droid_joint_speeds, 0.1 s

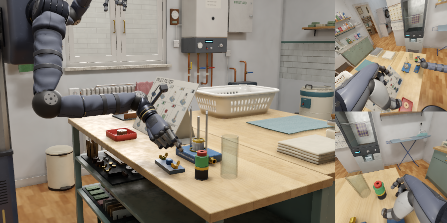R joints -18 25 10 105 -26 -81 140, 369 -556 101, 56 -36 -74, -54 -84 0, 40, tips 15 9 124, 15 84 125, 7 44 74, -10 41 66, -21 39 60. L joints 95 28 -53 104 100 -85 40, 424 -7 592, -26 -23 -94, -67 75 0, 47, tips 15 -4 125, 15 -89 126, 6 -43 74, -10 -40 66, -21 -39 59. Torso joints 924. Camera -324 -1482 436, 56 81 -19, 82 -57 0

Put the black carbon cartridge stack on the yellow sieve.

[0.14, -0.05, 0.11, -0.36, -0.12, 0.00, 0.16, 0.59, 0.000, 0.000, 0.000, 0.000, 0.000, 0.000, 0.000, 0.000, 0.000, 0.000, 0.000, 0.000, 0.000, 0.000, 0.000, 0.00, 0.00, 0.00, 0.01, 0.00, 0.00, 0.01, 0.51, 0.000, 0.000, 0.000, 0.000, 0.000, 0.000, 0.000, 0.000, 0.000, 0.000, 0.000, 0.000, 0.000, 0.000, 0.000, 0.000]
